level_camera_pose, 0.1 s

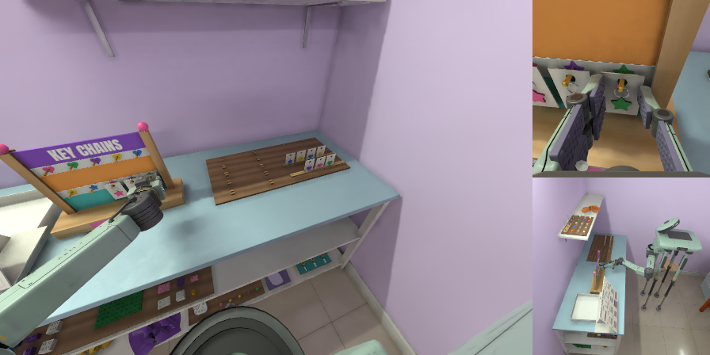R -415 436 468, -46 35 82, 87 0 50, 36. Base. Head -21 42. Camera 551, 0 66 75, 100 0 0
R396609367454535582587500550036 B500500500 E500500

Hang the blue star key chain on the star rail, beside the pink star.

R399608360453535581587500550053 E501500
